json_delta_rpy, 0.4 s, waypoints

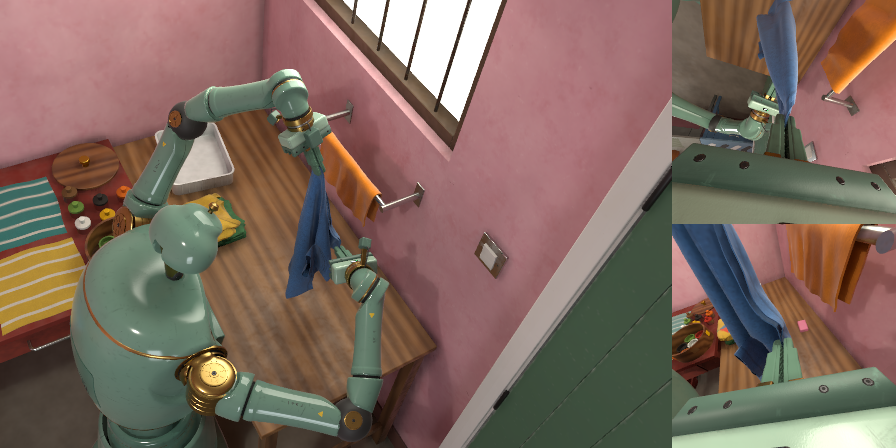R 539 -44 341, 17 87 -45, 98 -19 0, 3. L 500 49 576, 24 -41 -88, 96 21 17, 3. Base. Camera -95 -833 1672, 39 51 -77, 87 -49 12

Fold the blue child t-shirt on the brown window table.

{"right": {"position": {"x": -7.6, "y": -15.0, "z": 11.8}, "rotation": {"roll": -2.7, "pitch": 0.9, "yaw": 1.3}, "grip": 0.00}, "left": {"position": {"x": -5.0, "y": 6.8, "z": -4.2}, "rotation": {"roll": 4.8, "pitch": -5.4, "yaw": -15.4}, "grip": 0.00}}
